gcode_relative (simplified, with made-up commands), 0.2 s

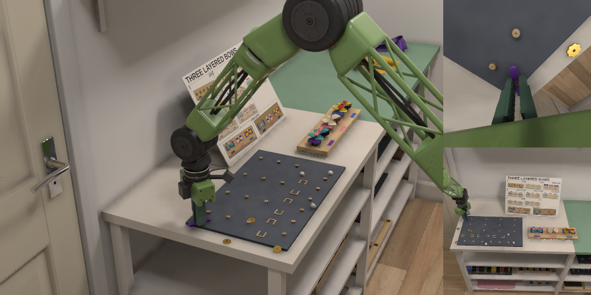R 821 305 5, 0 0 -100, -98 19 0, 10. Base. Camera -325 1056 910, 72 -52 -45, -60 -80 -3

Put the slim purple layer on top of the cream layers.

G91 G1 X0.0 Y0.0 Z0.0 A0.0 B0.0 C0.0 S0.0
